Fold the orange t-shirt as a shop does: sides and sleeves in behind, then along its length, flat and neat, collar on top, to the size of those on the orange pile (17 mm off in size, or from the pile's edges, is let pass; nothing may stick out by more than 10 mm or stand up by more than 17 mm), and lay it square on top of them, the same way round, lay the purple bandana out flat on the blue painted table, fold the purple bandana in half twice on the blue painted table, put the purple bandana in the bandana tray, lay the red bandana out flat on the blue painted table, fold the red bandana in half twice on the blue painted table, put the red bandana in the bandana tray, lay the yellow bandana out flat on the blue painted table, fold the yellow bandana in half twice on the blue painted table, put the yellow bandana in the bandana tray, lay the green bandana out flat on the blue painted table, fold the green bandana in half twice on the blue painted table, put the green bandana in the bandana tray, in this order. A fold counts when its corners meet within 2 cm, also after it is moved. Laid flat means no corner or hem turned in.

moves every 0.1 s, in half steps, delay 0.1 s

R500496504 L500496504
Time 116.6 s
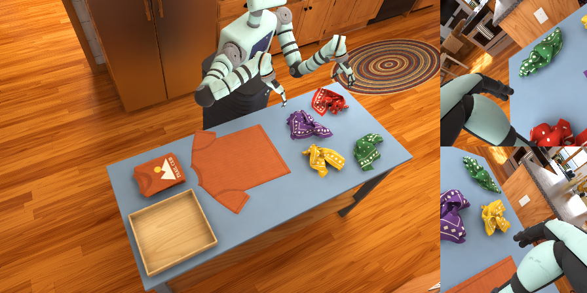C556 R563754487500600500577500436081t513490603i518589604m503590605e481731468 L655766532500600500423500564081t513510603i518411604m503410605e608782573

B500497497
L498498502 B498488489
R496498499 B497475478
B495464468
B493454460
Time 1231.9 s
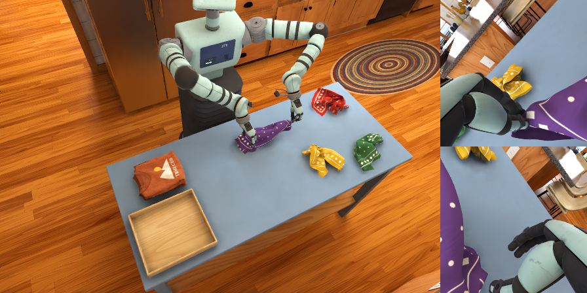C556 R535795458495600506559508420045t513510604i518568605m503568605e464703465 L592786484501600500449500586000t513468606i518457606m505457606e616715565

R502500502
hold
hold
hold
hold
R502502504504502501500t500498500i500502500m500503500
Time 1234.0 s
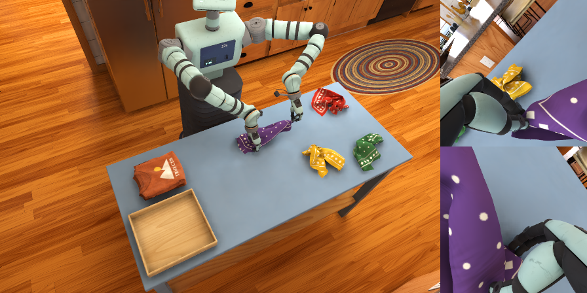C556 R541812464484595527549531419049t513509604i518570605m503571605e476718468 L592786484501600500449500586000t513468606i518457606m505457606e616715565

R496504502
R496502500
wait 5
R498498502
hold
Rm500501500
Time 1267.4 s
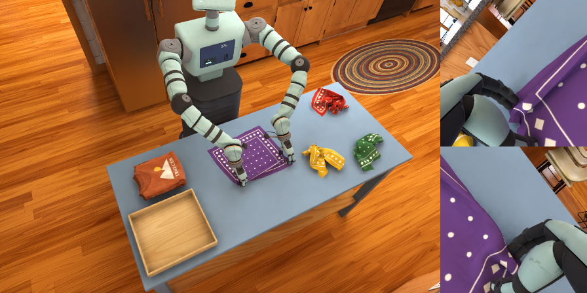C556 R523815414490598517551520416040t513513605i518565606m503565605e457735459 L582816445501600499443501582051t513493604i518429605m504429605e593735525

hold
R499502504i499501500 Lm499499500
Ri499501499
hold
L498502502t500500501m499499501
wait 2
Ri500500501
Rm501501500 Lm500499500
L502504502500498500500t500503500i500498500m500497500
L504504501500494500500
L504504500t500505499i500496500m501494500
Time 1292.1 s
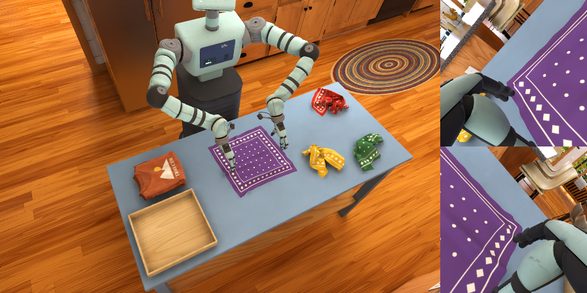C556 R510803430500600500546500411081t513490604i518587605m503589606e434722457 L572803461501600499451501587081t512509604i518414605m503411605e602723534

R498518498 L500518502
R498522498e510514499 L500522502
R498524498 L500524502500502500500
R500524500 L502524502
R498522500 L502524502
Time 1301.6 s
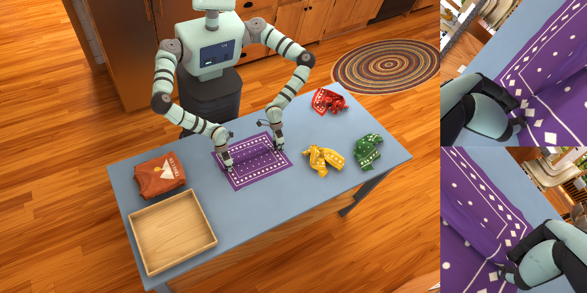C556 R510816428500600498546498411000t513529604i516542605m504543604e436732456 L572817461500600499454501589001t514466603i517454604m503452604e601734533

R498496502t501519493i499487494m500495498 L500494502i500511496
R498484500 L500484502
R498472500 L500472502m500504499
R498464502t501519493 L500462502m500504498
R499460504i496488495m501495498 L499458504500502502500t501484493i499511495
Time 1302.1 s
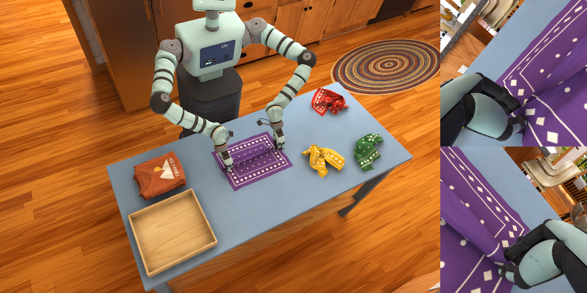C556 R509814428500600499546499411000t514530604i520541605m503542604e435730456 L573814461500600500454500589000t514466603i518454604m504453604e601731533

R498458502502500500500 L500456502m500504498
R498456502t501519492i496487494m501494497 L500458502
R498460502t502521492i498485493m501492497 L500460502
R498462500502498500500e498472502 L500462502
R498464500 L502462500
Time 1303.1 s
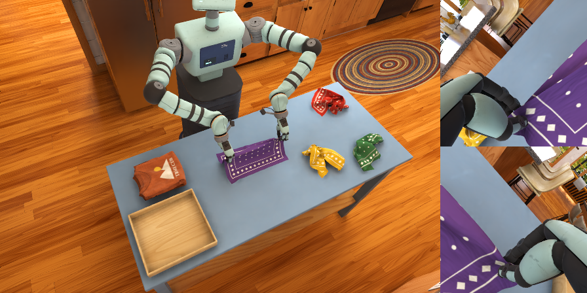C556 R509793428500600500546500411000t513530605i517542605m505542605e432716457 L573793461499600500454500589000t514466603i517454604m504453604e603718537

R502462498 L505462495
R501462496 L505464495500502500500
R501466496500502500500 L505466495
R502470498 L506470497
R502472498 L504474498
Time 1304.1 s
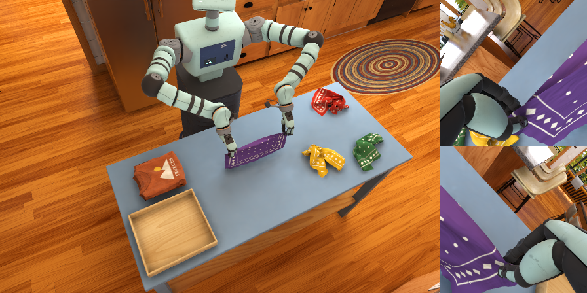C556 R511779426500600500544500410000t513530605i517542605m505541605e431708459 L576779457499600500457500590000t514466603i517454604m504453604e604710539

hold
hold
hold
hold
hold
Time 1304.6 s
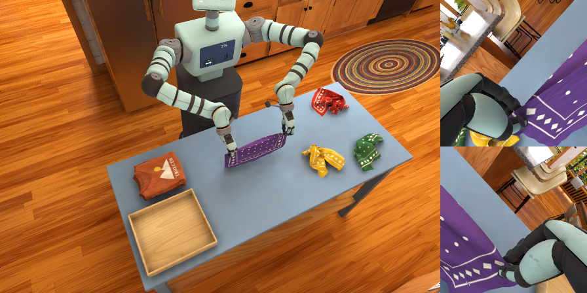C556 R511779426500600500544500410000t513530605i517542605m505541605e431708459 L576778457499600500457500590000t514466603i517454604m504453604e604710539

hold
hold
hold
hold
hold
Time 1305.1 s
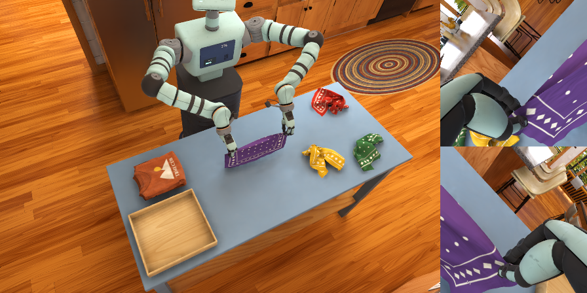C556 R511779426500600500544500410000t513530605i517542605m505541605e431708459 L576778457499600500457500590000t514466603i517454604m504453604e604710539

hold
R498500500 L500502502
R498504500498500500500 L500506502
R500508500 L502510500500498498500
R500512498498500498500 L502512500498498496500
R500514498496500499500 L502516500496500497500
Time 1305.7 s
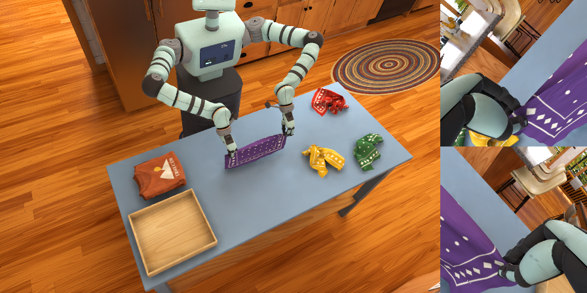C556 R511780426500600500544500410000t513530605i517542605m505541605e431709459 L576780457500600500456500590000t514466603i517454604m504453604e603711539

R498514500496500499500 L502518500
R498514500496500497500e504510498 L502516502496500499500
R498514500494500497500e506510497 L500514502496498497500
R499512504494500497500 L499512506494498497500e497508494
R497510506494500497500 L497510508494500497500
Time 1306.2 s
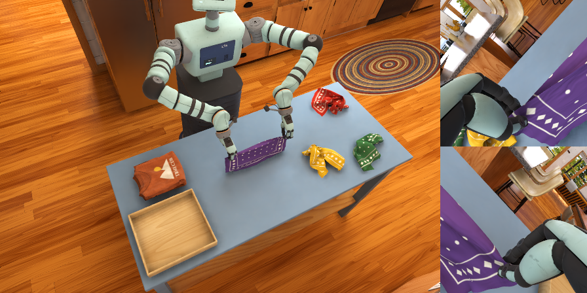C556 R511784425502600496544496410000t513530605i517542605m505541605e432711458 L576784456502600497456504590000t514466603i518454604m504453604e604714538

R493510511492500497500 L496510513493500495500
R490512515492500497500 L494512517491500495500
R490510517491500495500 L494510519489500495500
R490510519489500495500 L493512521489500495500
R489510522489500495500 L491512521489500493500
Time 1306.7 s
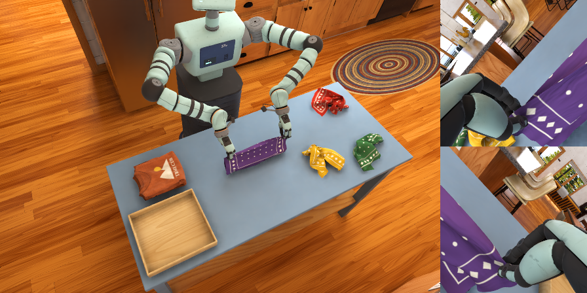C556 R510788427506599488543487411000t513530605i517542605m505541605e430714458 L575788459506599488456513589000t514466603i518454604m504453604e605716539

R487512522489500493500 L491514521489500493500
R487516524487500494500 L489514524489500495500
R487518524487500494500 L487516526487500496500
R487518526487500494500 L487520528485500494500
R486520530485500494500 L488524530485500492500
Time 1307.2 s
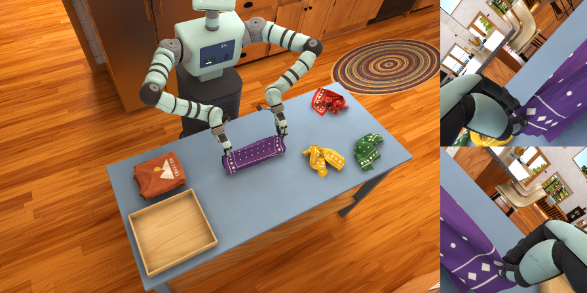C556 R508792432511597477542475413000t513530605i517542605m505541605e427720457 L573792464511597478457525587000t514466603i518454604m504453604e607722541

R484524532485500492500 L486524532485500492500e502536502
R484524532485500492500 L484524534485500492500e500534500
R484524532485500492500 L484524532485500492500
R484524530485500492500e496540502 L486524532485500494500
R484524530485500494500e498540502 L486524532485500494500
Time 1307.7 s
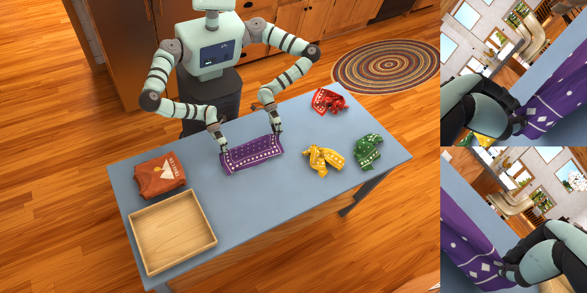C556 R504798440517592464540460417000t513530605i517542605m505541605e424730457 L569798471518592465460540583000t514466603i518454604m504453604e607731542

R484524532485500494500e497546504 L486524532485500492500
R484524532485500492500 L486526532485500492500e498562514
R484524532485498492500e488560514 L484524532485500494500e497570525
R486524532485498492500e482566518 L484524532485500494500e496572531
R486522532485500492500e484560518 L484522532485500494500e494568531
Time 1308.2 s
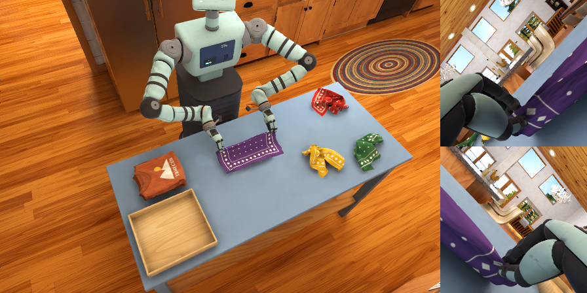C556 R500805447523584452537446424000t513530605i517542605m505542606e422744459 L566805479524585453463553576000t514466603i518454604m504453604e607747545

R485520528487500494500e484554520 L486522530485500494500e493554525
R487520526489500495500e483552522 L489520526487500494500e491546523
R489518524491500495500e485546522 L489518524491500495500e493542525
R489516522491500495500e486538520 L489516522492500497500e493538523
R490512519491500495500e488532518 L490514519492500497500e493532521
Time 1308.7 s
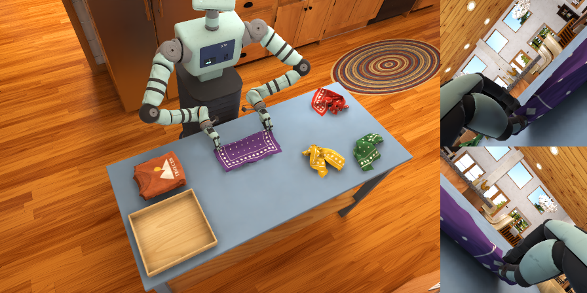C556 R497811454527577443534437430000t513530605i517542605m505542606e418758465 L562811486529577443466563570000t514466603i518454604m504453604e605761552

R490510519494500497500e488528518 L492510519494500497500e492528519
R492508515496500497500 L494508515494500499500e494524519
R495506511 L495506511496500499500e496518515
Le499508508
hold
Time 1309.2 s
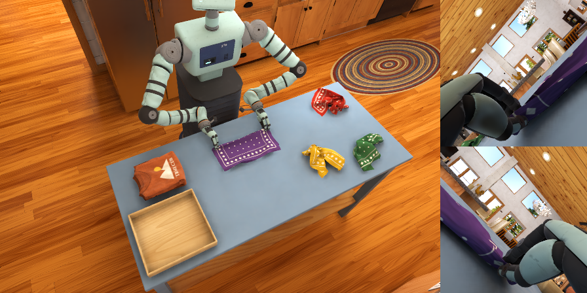C556 R495814458529573439532432434000t513530605i517542605m505542606e416765469 L561814489530574439468568566000t514466603i518454604m504453604e603768558

hold
R498494500 L500494502
R500488498502498502500 L500488498502500502500
R503482494506498503500 L503482494506500503500
R505476491508500503500 L505476491509502505500
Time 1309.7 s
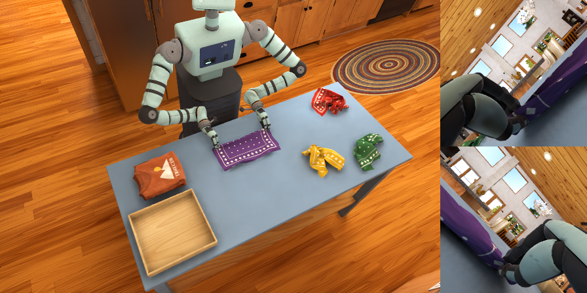C556 R496813457529575440533433433000t513530605i517542605m505542606e415764468 L561813489530575440467567567000t514466603i518454604m504453604e603768558

R505470489509500505500 L505472489509502507500
R504468487511500505500 L505468489509500507500
R507468489513500504500 L505468489511500507500
R505468489513500506500e502460484 L505468489513500506500e512462486
R505468489513500506500e504458483 L507468489513500506500
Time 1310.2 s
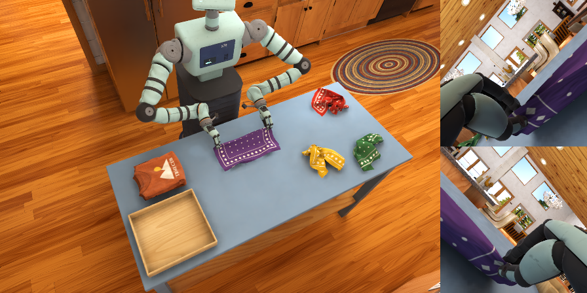C556 R497806454525582448536442426000t513530605i517542605m505542606e415757465 L562806485525582448464558574000t514466603i518454604m504453604e607761556

R505468489513500506500 L507468489513500506500
R505466489513500506500 L505468491513500506500
R505464489515500508500 L507464491515500506500
R505466489517500508500 L505464489517500508500
R505466491517500508500 L505464489517500508500
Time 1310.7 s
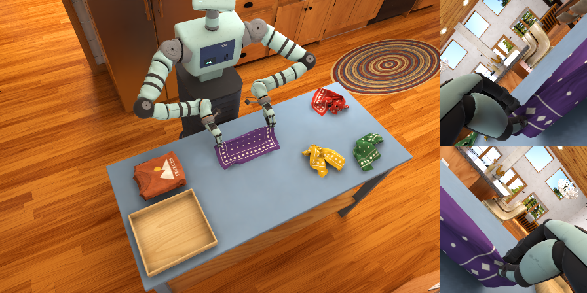C556 R499797451519590460539456419000t513530605i517542605m505542606e415746462 L564797482519590460461544581000t514466603i518454604m504453604e610751554

R505464491517500508500e505448489 L505466491517500508500e507452489
R503466492517500510500 L505466493517500508500
R501468494517500510500 L505466495517500508500
R501468496517500508500 L501468496517500508500
R502466498517500508500 L502468498517500508500
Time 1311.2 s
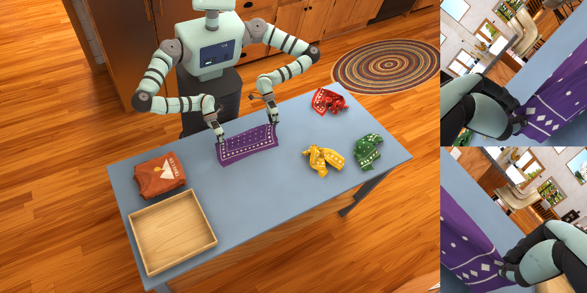C556 R500789449511596475542473413000t513530605i517542605m505542606e416733460 L565789480512596475458527587000t514466603i517454604m504453604e612739551

R500466500517500508500 L502468500517500508500
R500468500517500508500 L500468500517500510500
R500468498517500510500 L500468500517500510500
R500470500517500508500 L502470500517500508500
R500474500515500506500 L502472500515500506500
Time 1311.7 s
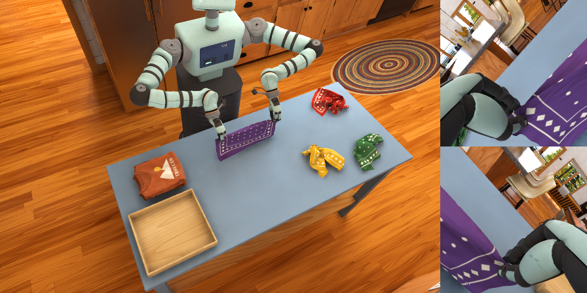C556 R500781448503600492543491410000t513530605i517542605m505541606e416723459 L565781480503600492457509590000t514466603i517454604m504453604e612730550

R500480500511500505500 L500478502511500505500
R498484500506500503500 L498486502506500503500
R498490502504500501500 L500492502504500501500
hold
hold
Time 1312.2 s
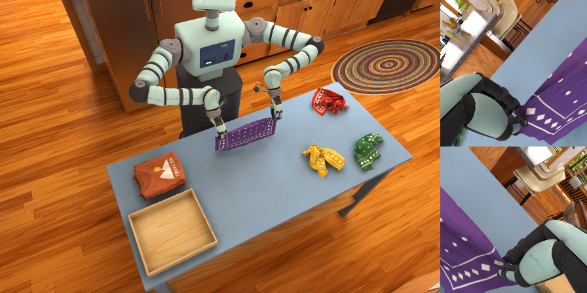C556 R500778448500600500544500410000t513530605i517542605m505541605e416719460 L565778480500600500457500590000t514466603i517454604m504453604e612725550

hold
hold
L498496502
hold
hold
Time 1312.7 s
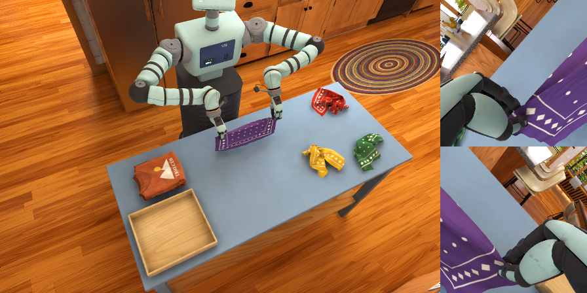C556 R500778448500600500544500410000t513530605i517542605m505541605e416719460 L565778480500600500457500590000t514466603i517454604m504453604e612725550

L500498502
hold
hold
hold
hold
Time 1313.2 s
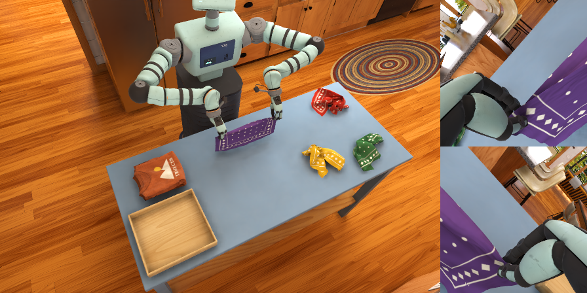C556 R500778448500600500544500410000t513530605i517542605m505541605e416719460 L565778480500600500457500590000t514466603i517454604m504453604e612725550

hold
hold
hold
hold
hold
R501498496 L501498496
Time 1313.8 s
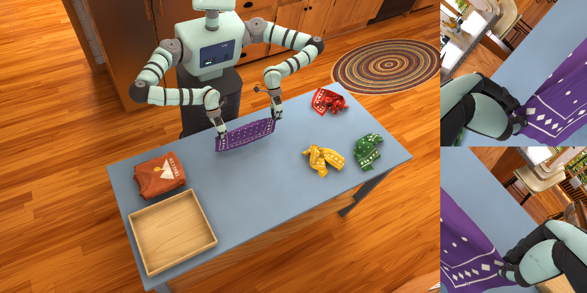C556 R500778448500600500544500410000t513530605i517542605m505541605e416719460 L565778480500600500457500590000t514466603i517454604m504453604e612725550

R506498487498500500500 L506498487498500500500
R511498476 L513498476
R516498466496500499500 L518498468496500499500
R521498457496500497500 L521498457496500497500
R522498451494498497500 L524498451494500497500
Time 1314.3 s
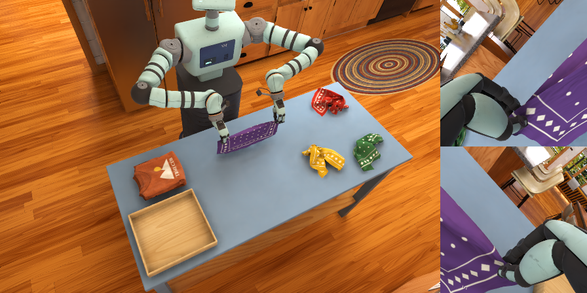C556 R503778443500600498544498410000t513530605i517542605m505541605e418720459 L567778475500600498457502590000t514466603i517454604m504453604e611726549

R524498447494498497500e524506495 L526496448492500497500
R528498446494500497500 L528496446492500497500
R528498448491500495500 L528498446491500495500
R524500449491500495500 L526500450491500495500
R521498455491500495500 L523500455491500495500
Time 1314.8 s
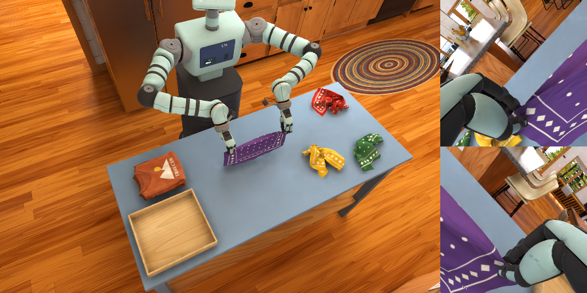C556 R511778427503600492544492411000t513530605i517542605m505541605e424722458 L575778458504600492457509590000t514466603i517454604m504453604e609730544

R518498464489500495500 L520498463491498495500e490506483
R513498474489500495500 L513498474491500495500e492504487
R506500485491500495500 L508500485489500495500
R501502496491500495500 L503502496489500495500
R497504504489500495500 L499504506489500495500
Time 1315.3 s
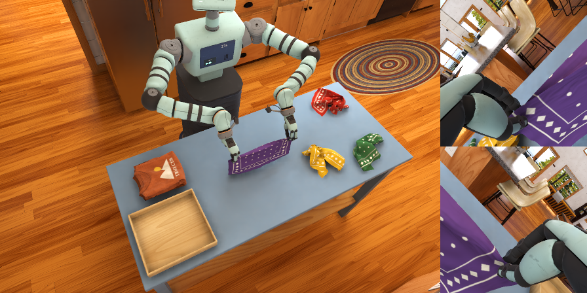C556 R515779418507599485543483412000t513530605i517542605m505541605e428726457 L580779450508598484457518589000t514466603i517454604m504453604e607732541

R493506509489500495500 L495506511489500495500
R494510513489500495500 L494510513489500495500
R492512515487500494500 L492512517489500495500
R492512517489500493500 L492512517489500493500
R490512519489500495500 L492510517489500493500
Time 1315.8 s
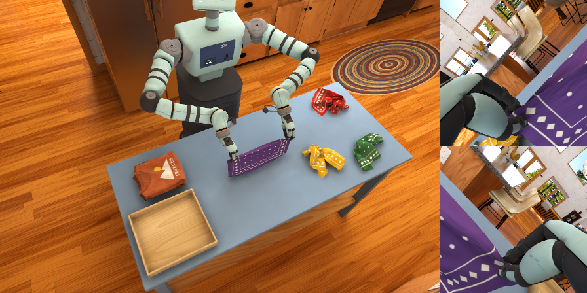C556 R513782421512596474542471414000t513530605i517542605m505541605e425730457 L578782452512596474458528586000t514466603i517454604m504453604e608736543

R490510519489500495500 L490508519489500495500
R490506519491500495500 L491506521492500497500
R489504522494500497500 L491504523494500497500
R487502524494500497500e492506503 L489502524494500497500
R485500526494500497500e488504503 L487502526494500497500
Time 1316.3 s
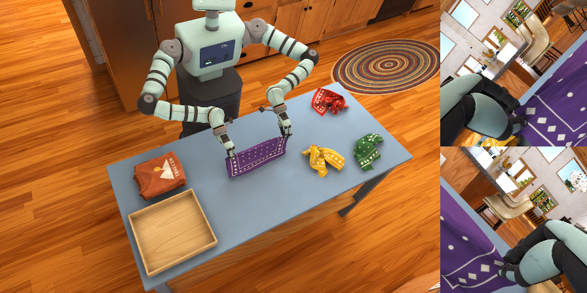C556 R511785426516593466541463417000t513530605i517542605m505541606e422735458 L576785457516593466459537584000t514466603i517454604m504453604e609740547

R485500528494500497500e488508503 L488502530494500497500
R486502530496500497500 L486502530496500497500
R485502528496500499500 L485502528496500497500e503508506
R487502526494500499500 L487502528494500497500e503508508
R487506526494500499500 L487506528e501512510
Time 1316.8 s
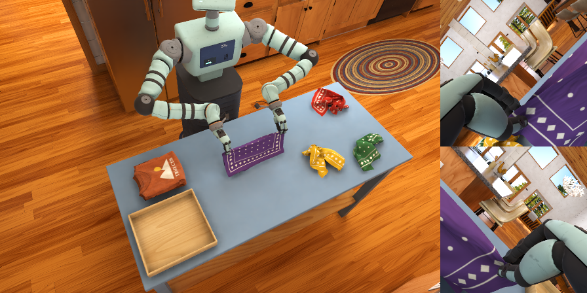C556 R507786433518590461540457419000t513530605i517542605m505541606e418737459 L572786464519590461461543581000t514466603i517454604m504453604e610743550

R487506526496500497500 L487506526496498499500e499516508
R487508526496500497500 L487508526494500497500e499518508
R485512526496500499500 L487512526496500497500e499518506
R487512526496500499500 L489512526496500499500
R489514524494500497500 L489514526496500499500
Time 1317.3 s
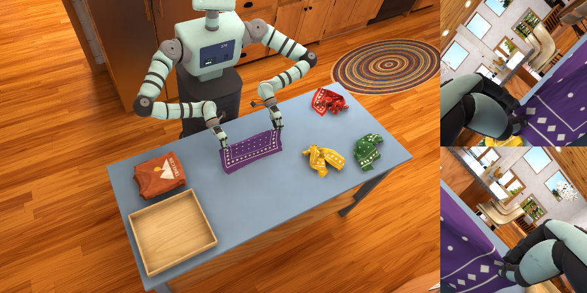C556 R504789439520588457539453421000t513530605i517542605m505541606e416742461 L569789470521588457461547579000t514466603i517454604m504453604e610748552

R489514524494498497500 L489514524494500497500
R487514524496500497500 L489514524494500497500
R487516524496500499500 L489516526496500497500
R487518524494500499500 L489518526496500497500
R489520524494500497500 L489520524494500497500
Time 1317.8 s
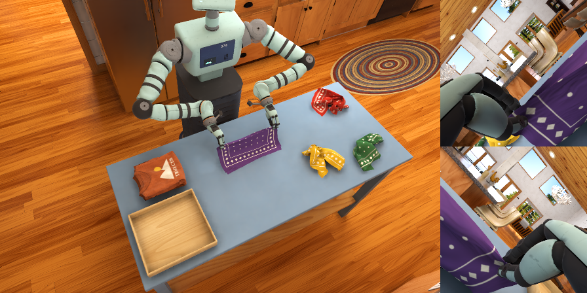C556 R501794445523585453538447424000t513530605i517542605m505541606e413748463 L566794477523585453463553577000t514466603i517454604m504453604e610754556

R489522524494500497500e499522508 L489522524494500497500e493522507
R489524524494500497500 L489524524494500497500e493522507
R489524524494500497500 L489524522494500497500e493524509
R489524522494500497500 L491524521494500497500e491524509
R488524520494500497500 L491524521494500497500
